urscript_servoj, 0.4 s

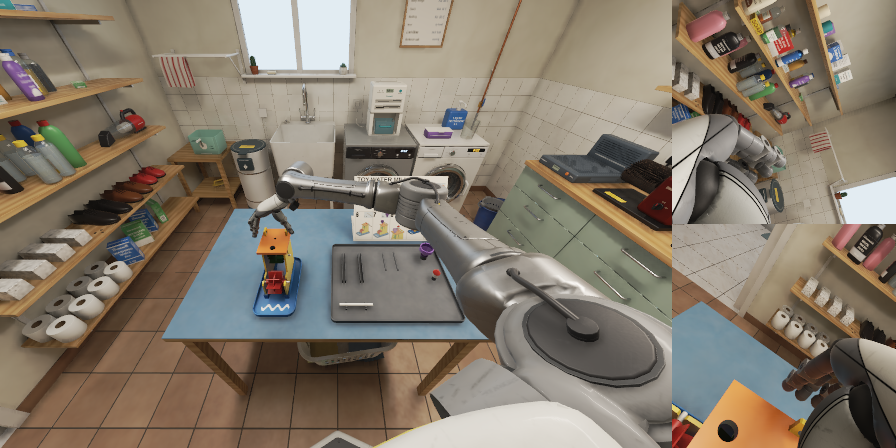R joints 65 40 -61 84 84 -55 -14, 733 -85 1052, -2 0 -100, 43 90 -1, 104, tips 9 -10 133, 25 112 135, 7 113 135, -12 113 131. L joints 36 135 -53 135 -55 -30 -81, 509 353 1468, 69 -71 16, -72 -64 26, 104, tips 9 10 133, 25 -112 135, 6 -113 135, -11 -113 131. Torso joints 871. Base. Head -26 41. Camera 132 -35 1578, 68 -33 -65, -43 -90 0
servoj([1.1286, 0.7040, -1.0646, 1.4639, 1.4635, -0.9582, -0.2432]) # right
rq_move(0) # right
set_thumb([0.009, -0.010, 0.133]) # right
set_index([0.025, 0.112, 0.135]) # right
set_middle([0.007, 0.113, 0.135]) # right
set_ring([-0.012, 0.113, 0.131]) # right
servoj([0.6271, 2.3535, -0.9280, 2.3573, -0.9616, -0.5186, -1.4067]) # left
rq_move(0) # left
set_thumb([0.009, 0.010, 0.133]) # left
set_index([0.025, -0.112, 0.135]) # left
set_middle([0.006, -0.113, 0.135]) # left
set_ring([-0.011, -0.113, 0.131]) # left
set_torso([0.871])
set_base([0.000, 0.000, 0.0000])
set_head([-0.4479, 0.7105])

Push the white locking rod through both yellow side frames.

servoj([1.0627, 0.8914, -1.0611, 1.8069, 1.3918, -0.9510, -0.0494]) # right
set_thumb([0.009, -0.011, 0.133]) # right
servoj([0.6260, 2.3538, -0.9271, 2.3582, -0.9600, -0.5194, -1.4082]) # left
set_base([0.000, 0.000, -0.0001])
set_head([-0.4452, 0.7110])
